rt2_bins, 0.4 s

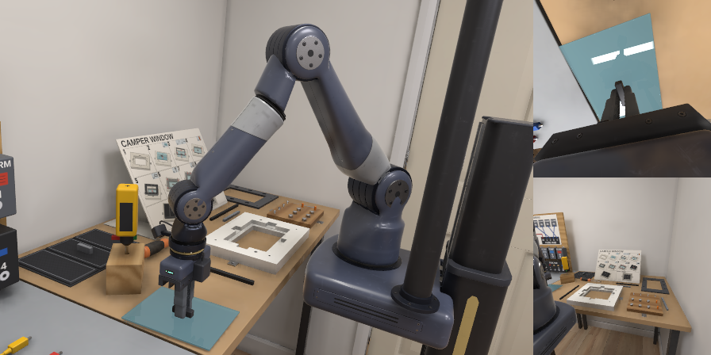R 351 328 21, 0 0 -100, 6 -100 0, 11. Base. Camera -28 899 481, 37 -90 -25, -91 -40 11

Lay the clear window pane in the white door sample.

0 129 117 165 128 128 128 255 128 128 128
